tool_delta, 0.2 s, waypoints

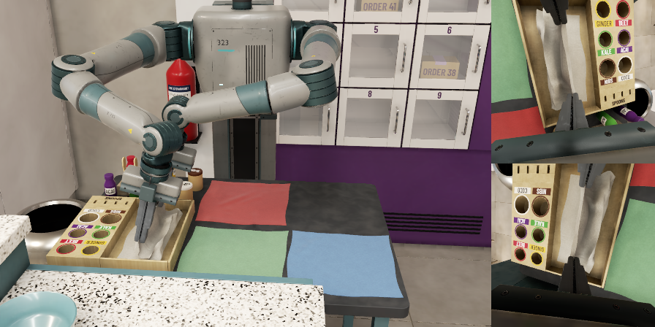R -252 661 1049, -26 96 3, 96 26 -9, 2. L -235 661 1220, -26 97 2, -96 -26 10, 2. Base. Camera 731, 0 41 91, 100 1 0

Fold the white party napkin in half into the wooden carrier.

R500490518504500500498 L499510518496500500498 B500500500
